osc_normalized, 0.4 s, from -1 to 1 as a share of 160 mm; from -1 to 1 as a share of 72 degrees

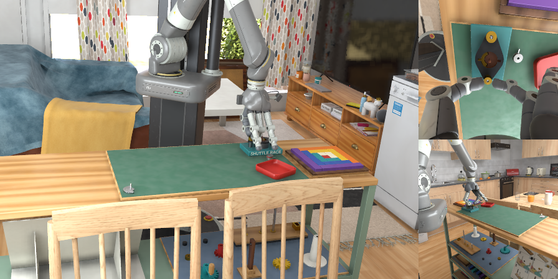R 316 444 907, 0 0 -100, 80 60 0, 15, tips 0 -20 158, 30 121 161, 0 18 160, -30 125 157. Base. Camera 1933 750 1494, -90 -26 -35, -29 95 6

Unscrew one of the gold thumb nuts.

[0.000, -0.004, 0.001, -0.001, 0.002, -0.654, 0.80, 0.000, 0.000, 0.000, 0.000, 0.000, 0.000, 0.000, 0.000, 0.000, 0.000, 0.000, 0.000, 0.000, 0.000, 0.000]
